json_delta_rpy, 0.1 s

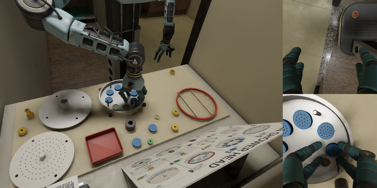R 374 -249 836, 0 0 -100, 80 60 0, 30, tips 19 -23 131, 19 23 131, -19 23 131, -19 -23 131. L 0 310 640, 0 0 -100, 0 -100 0, 112, tips 19 66 131, 19 -66 131, -19 -66 131, -19 66 131. Base. Camera 743 -527 1358, -52 45 -73, 59 80 8

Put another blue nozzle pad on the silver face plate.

{"right": {"position": {"x": 0.0, "y": 0.0, "z": 9.3}, "grip": 0.31, "thumb": {"thumb_x": 0.0, "thumb_y": -1.5, "thumb_z": 0.0}, "middle": {"middle_x": 0.0, "middle_y": 1.0, "middle_z": 0.0}}}
